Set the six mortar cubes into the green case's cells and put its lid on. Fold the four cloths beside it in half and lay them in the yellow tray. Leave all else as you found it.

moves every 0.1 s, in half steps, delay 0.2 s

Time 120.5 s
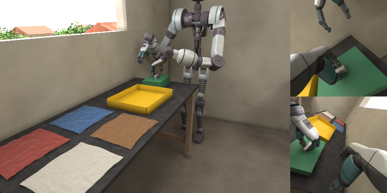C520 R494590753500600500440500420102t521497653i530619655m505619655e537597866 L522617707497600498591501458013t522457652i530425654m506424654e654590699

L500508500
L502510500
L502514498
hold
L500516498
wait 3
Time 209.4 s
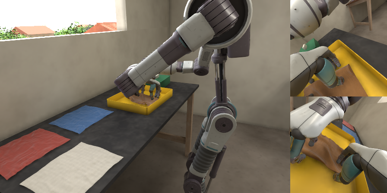C520 R483636638498600498437497422040t521528654i530588655m506588654e604582632 L512635614498600497437497422040t522472653i530411655m506412654e476569487

Rt501499500
hold
Li500499500
hold
Rt501499500
hold
Li500500501
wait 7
Rt501498500 Li500498500
R500506500500500500500 L498508500500500500500
R500506500503500496500 L498508500502500498500
R498506500505500497500 L498506498505500497500i499498500
R498506500502500498500t500499500 L498506498
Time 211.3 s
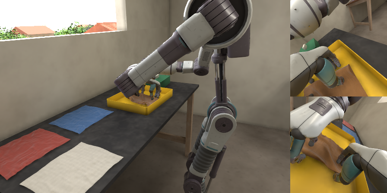C520 R483636638498600498437497422040t522527653i530588655m506588654e604582632 L512635614498600498437497422040t522472653i530412655m506412654e476569487

R500508500t499501500m500501500 Lt500501500
L500508502i500501500
Lt500502501
Li501501500
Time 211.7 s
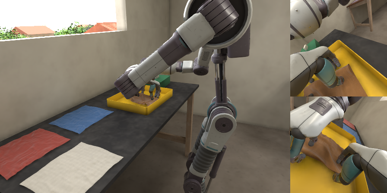C520 R483636638499600500437500422041t522526653i530588654m506588654e603582632 L511635614500600500437499422040t522471653i529410655m506412654e477570486

Rm500501501 Li501501500
Lt499502500
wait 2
Rt500503500i500497500m500497500 L498506500500500500500t500497500i500504500m500503500
Rt500505500i500495500m500495500 Lt500496500i500505500m500505500
Li500505500
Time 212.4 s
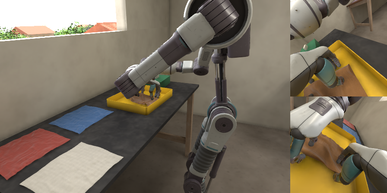C520 R483636638499600500437499422040t521528653i530588654m506588654e603582632 L511635614499600499437499422040t522472653i530412655m506412654e477570486

Rt500504500i500495500m500495500 Lt500496500i500506500m500505500
Rt500504500i500495500m500495500 Lt500496500i500506500m500505500
Rt500504500i500495500 Li500506500m500505500
Rt500504500i500495500m500495500 Lt500496500i500506500m500505500
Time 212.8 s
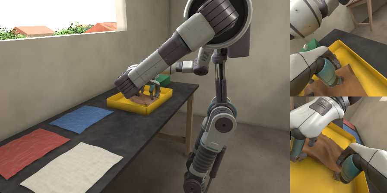C520 R483636638499600500437499422030t522532653i530583655m506582654e603582632 L511635614499600499437499422030t522468653i530418655m506418654e476570486

Rt500504500i500495500m500496500 Lt500496500i500506500m500505500
Rt500504500i500495500m500496500 L502506500500500500500t500495500i500506500m500505500
Rt500505500i500495500m500495500 Lt500495500i500506500m500505500
Rt500505500i500495500 Lt500495500i500507500m500505500
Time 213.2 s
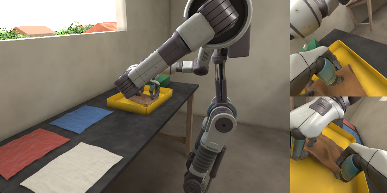C520 R483636638499600500437499422020t522537653i530577655m506576654e603582632 L511635614499600499437499422020t522465653i530426655m506424654e476570486

Rt500505500i500495500m500495500 Lt500494500i500507500m500505500
Rt499505500i500494500m500495500 Lt500493500i500508499m500505500
Rt499506500i500494500m500495500 Lt500493500i500508499m500506500
Rt499506499i500500499m500495500 Lt500500499m500506500
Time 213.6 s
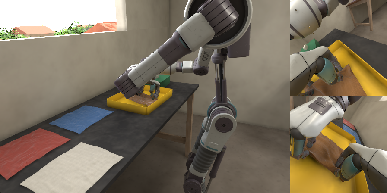C520 R483636638499600500437499422010t522542654i530573655m506571654e603582632 L511635614499600499438498422010t521462654i530433656m506429655e476570486

Rt500507499i500501499m500495500 Lm500506499
Rt500506499m500495500 Lt500497499i499502499m500503499
Rm500495500 Lt501487497i499506498m501502498
Ri500498499m500499499 Lt502478494i499511495m501504497
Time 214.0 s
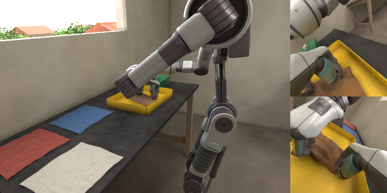C520 R483636638499600500437500422002t521546654i530571654m506566654e603582632 L511635614499600499437499422003t521460653i530438655m505435655e476570486

Rt501514495i500492497m500496497 Lt503473491i499515493m501507496
Rt502522492i499486496m500494497
Rt503524490i499486495m501492496
Rt502523491
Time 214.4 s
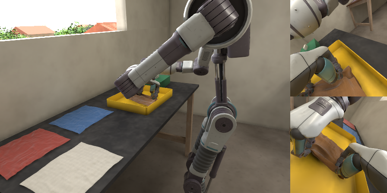C520 R483636638499600500437500422000t522549653i530569653m506564654e603582632 L511635614499600499437499422000t521456653i530437655m506436654e476570486

hold
hold
L500506500
hold
hold
R502508500
hold
hold
L500508500
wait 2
R500496498 L498496500
R499482496498500498500 L498482498
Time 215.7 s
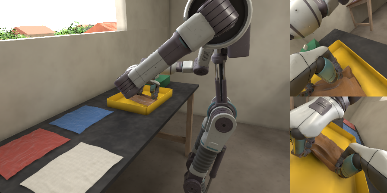C520 R483636638499600500437500422000t522549653i529567653m507564654e603582632 L511635614499600499437499422000t521456653i529437655m506436654e477570486

R495464493m500493497 L497464495500500498500
R492450488 L496450491
R491446484500498498500 L494446487500498498500
R491448482498496498500 L495448485500496498500
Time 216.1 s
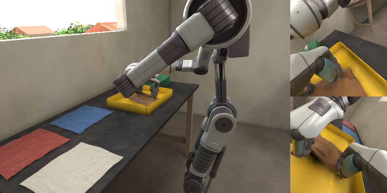C520 R482631637500600500437500422000t522549653i529567653m506563654e603581633 L511630613499600499437499422000t521455653i529437655m506436654e475569485

R489448482498494500500 L495450485500494500500
R487450481500494500500 L493448486500494500500
R487450481500494500500 L493448484
R485450481 L495448485498496498500e478476486
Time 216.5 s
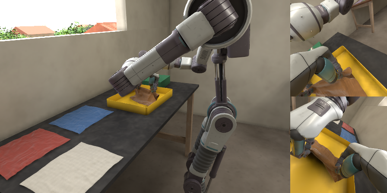C520 R480619633500600500440500420000t522549653i529567653m506563654e601578636 L510618610499600500440500420000t521455653i529437655m506436654e471565482

R487448481498496498500 L494448487498494498500
R489448484500494498500 L492446488500494500500
R491448484500494500500 L496448487500494500500
R491446486498494500500e476492506 L498446489
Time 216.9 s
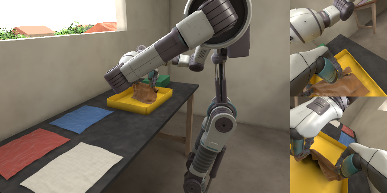C520 R477607629501600500442500418000t522549653i529567653m506563654e597576638 L508607607500600500443500418000t521455653i529437655m506436654e467560479

R491446486498494500500 L498446491498496500500
R490446488500494500500 L496448491498494500500
R492456488 L498456491
R492460490500496500500 L499462494500496500500
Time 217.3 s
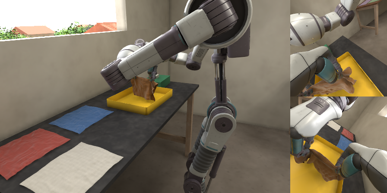C520 R475596626501600500446500416000t522549653i529567653m506563654e592573640 L507595605500600500446499416000t521455653i529437655m506436654e463555477

R495472493 L499470496
R496480497 L499480496500498500500
R498492498
L500498500
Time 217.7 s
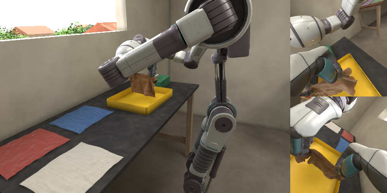C520 R473588624501600500448500414000t522549653i529568653m506563654e588571642 L507587604500600500448500415000t521455653i529437655m506436654e461552477

R500500500
hold
hold
hold
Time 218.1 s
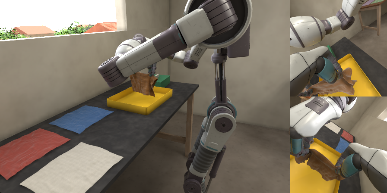C520 R473587624501600500448500415000t522549653i529568653m506563654e587570642 L507586604500600500448499414000t521455653i529437655m506436654e461552476

hold
hold
hold
hold
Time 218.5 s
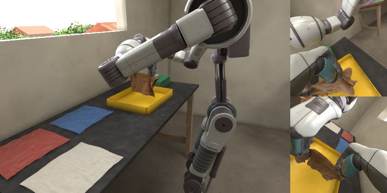C520 R473587624501600500448500415000t522549653i529568653m506563654e587570642 L507586604500600500448499414000t521455653i529437655m506436654e461552476

R498508500 L500508498
R496516499500498500500 L501516496500498498500
R495526497 L499526494
R491530494 L496530491
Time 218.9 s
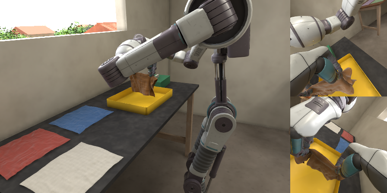C520 R473588624501600500448500414000t522549653i529568653m506563654e587570642 L507587603500600500448500414000t521455653i529437655m506436654e461552476

R490532490 L496532487
R488530487 L495530485
R489528484 L494528480
R487528481 L490528478
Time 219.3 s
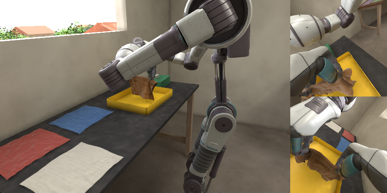C520 R471595622501600500449500414000t522550653i529568653m506563654e587573641 L506594601501600500449500414000t521455653i529437655m506436654e462555473

R486528479 L491528476
R486528479 L491528476
R486526479 L491528476
R486526479 L490526478e497506473
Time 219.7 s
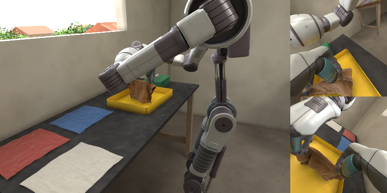C520 R469600618501600500449500414000t522550653i529568653m506563654e585575638 L504599598500600500449500414000t521455653i529437655m506436654e462558468

R486526479 L491526476
R486526479 L491526476
R484524477 L491524476
R484524477 L489524475
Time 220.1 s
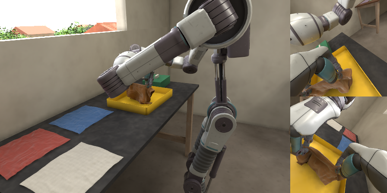C520 R466606613501600500449500414000t522550653i529568653m506563654e584578636 L501605592500600500449500414000t521455653i529437655m506436654e462560462

R486524479e490518480 L489526475
R486524479 L491524476
R487522481 L492522478
R489518484 L494520480
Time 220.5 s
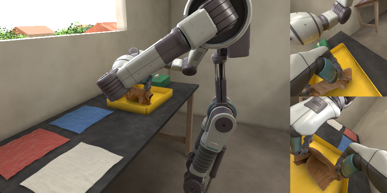C520 R464611609501600500449500414000t522550653i529568653m506563654e581581632 L498610588500600500449500414000t521455653i529437655m506436654e463562457

R490514488 L496514487
R493510493 L498510489
hold
hold
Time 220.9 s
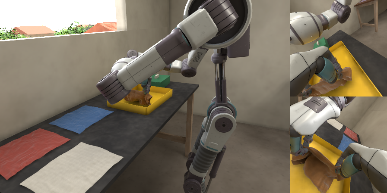C520 R461615605501600500449500414000t522550653i529568653m506563654e580584629 L496614584500600500449500414000t521455653i529437655m506436654e463563453

hold
hold
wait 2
R495502497 L501504496
R491508492500498502500 L497508493500498500500
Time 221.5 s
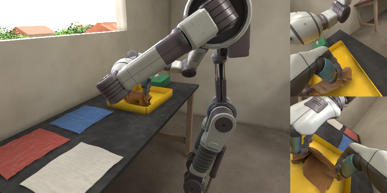C520 R461615604501600500449500414000t522550653i529568653m506563654e580584629 L496614584500600500449500414000t521455653i529437655m506436654e463563452

R488514487500496502500 L494516489500496500500
R487518485500496500500 L493518486500496500500
R483518482500496500500 L491520484500496500500
R482518480500496502500 L491520484500494500500
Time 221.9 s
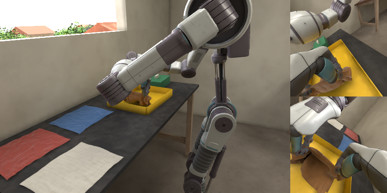C520 R460618602500600500451500413000t522550653i529568653m506563654e579585628 L494617582500600500450500413000t521455653i529437655m506436654e464564450

R483518480500496502500 L491522484500494500500
R485520483502494500500 L491522484500496500500
R483520482 L491520486500496500500
R483520480500496502500 L491520486500496500500
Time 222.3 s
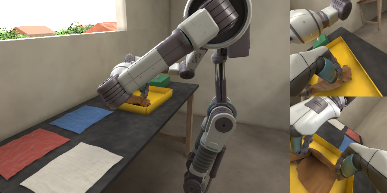C520 R457622598500600500453500412000t522550653i529568653m506563654e575586625 L492621579500600500454500411000t521455653i529437655m506436654e465565446

R485520481500496502500 L491522486500496500500
R485520483500496500500 L491522486500496500500
R485520483500496500500 L493522486500496500500
R485522483500496500500 L493522486500496500500
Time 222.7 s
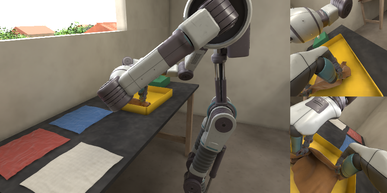C520 R454626594500600500456500410000t522550653i529568653m506563654e572588623 L490625577500600500456500410000t521455653i529437655m506436654e466567443

R487520485 L492520488
R488516487500498502500 L492516490500498500500
R491510492500498502500 L496512491500498500500
R495508495 L497510493
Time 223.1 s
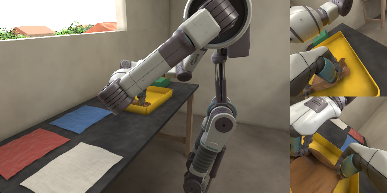C520 R451631590500600500458500409000t522550653i529568653m506563654e569589620 L487630574500600500458500409000t521455653i529437655m506436654e467568440

hold
hold
hold
Lt503478493i500515494m500505498
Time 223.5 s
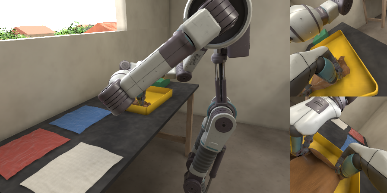C520 R450632589500600500459500409000t522550653i529568653m506563654e568590619 L486631573500600500459500409000t521455653i529437655m506436654e468569438

Lt502486496i500507497m500501499
Lt501495499i500497499m500496500
Lt500499500i500494499m500495500
Li500494499m500496500
Li500495500m500497500
Lt500503500i500496500m500496500
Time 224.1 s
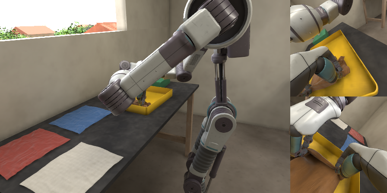C520 R450632589500600500459500409000t522550653i529568653m506563654e568590619 L486631573500600500459500409001t521454653i530433654m506432654e468569438

L500498500
Lt500504500i500497500m500496500
L500498500t500504500i500497500
L500498500
